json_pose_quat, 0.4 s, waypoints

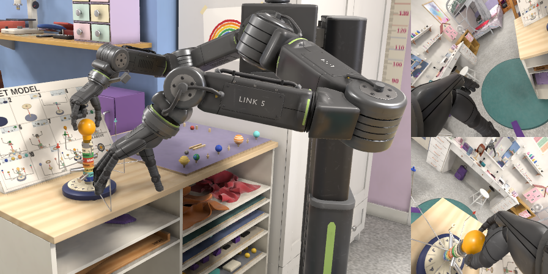R 549 7 194, 0 0 -100, 66 75 0, 34, tips 13 7 104, 12 70 105, 5 37 60, -8 34 54, -18 33 48. L 287 471 216, 0 0 -100, -99 -17 0, 81, tips 13 10 103, 18 -89 104, 3 -90 105, -11 -90 102, -24 -88 86. Base. Camera 57 1223 525, 13 -95 -27, -99 -14 2
{"right": {"position": [0.549, 0.007, 0.194], "rotation": [0.001, 0.354, 0.935, 0.001], "gripper": 0.034, "thumb": [0.013, 0.007, 0.104], "index": [0.012, 0.070, 0.105], "middle": [0.005, 0.037, 0.060], "ring": [-0.008, 0.034, 0.054], "little": [-0.018, 0.033, 0.048]}, "left": {"position": [0.287, 0.471, 0.216], "rotation": [0.002, -0.766, 0.643, 0.000], "gripper": 0.081, "thumb": [0.013, 0.010, 0.103], "index": [0.018, -0.089, 0.104], "middle": [0.003, -0.090, 0.105], "ring": [-0.011, -0.090, 0.102], "little": [-0.024, -0.088, 0.086]}, "base": [0.000, 0.000, 0.000]}

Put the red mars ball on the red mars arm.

{"right": {"position": [0.549, 0.003, 0.209], "rotation": [0.001, 0.355, 0.935, 0.001], "gripper": 0.039, "thumb": [0.013, 0.004, 0.104], "index": [0.013, 0.075, 0.105], "middle": [0.005, 0.037, 0.062], "ring": [-0.008, 0.034, 0.055], "little": [-0.018, 0.033, 0.050]}, "left": {"rotation": [0.002, -0.765, 0.643, 0.000]}}
